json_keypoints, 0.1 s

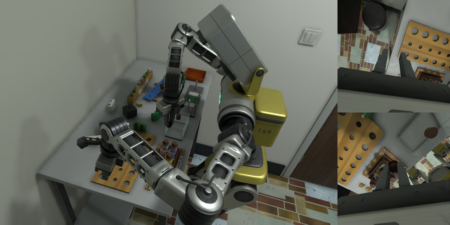R 300 35 141, 0 -1 -100, -63 -77 1, 17. L 436 360 170, 21 -1 -98, 0 -100 1, 27. Base. Camera 179 792 833, 13 -76 -64, -97 -22 6
{"right": {"points": [300.6, 36.6, 260.8, 312.3, 49.6, 140.6, 288.6, 20.7, 141.0]}, "left": {"points": [411.3, 361.4, 287.5, 436.3, 336.8, 170.3, 436.4, 384.2, 170.0]}, "base": [0.0, 0.0, 0.000]}

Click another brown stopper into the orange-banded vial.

{"right": {"points": [300.5, 90.4, 255.6, 307.8, 97.2, 135.6, 293.7, 82.7, 135.7]}, "left": {"points": [411.3, 361.6, 287.4, 436.2, 336.9, 170.2, 436.4, 384.2, 169.8]}}
